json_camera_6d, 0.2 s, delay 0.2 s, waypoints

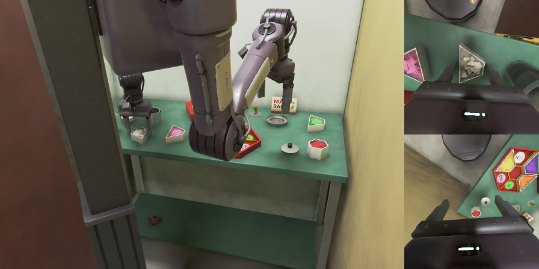R 195 -93 925, 5 86 50, -39 -44 81, 110. L -237 -12 1266, 6 86 50, -98 -4 18, 72. Base. Camera 642, -5 -86 -50
{"right": {"position": [0.195, -0.093, 0.925], "rotation": [-0.919, 0.238, -0.315, -0.391, -0.442, 0.807], "gripper": 0.110}, "left": {"position": [-0.237, -0.012, 1.266], "rotation": [-0.177, 0.503, -0.846, -0.983, -0.041, 0.181], "gripper": 0.072}, "base": [0.000, 0.000, 0.000]}

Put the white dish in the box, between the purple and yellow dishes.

{"right": {"position": [0.195, -0.093, 0.924], "rotation": [-0.919, 0.239, -0.314, -0.391, -0.443, 0.807], "gripper": 0.110}, "left": {"position": [-0.237, -0.012, 1.265], "rotation": [-0.187, 0.505, -0.843, -0.981, -0.045, 0.191], "gripper": 0.052}, "base": [0.000, 0.000, 0.000]}
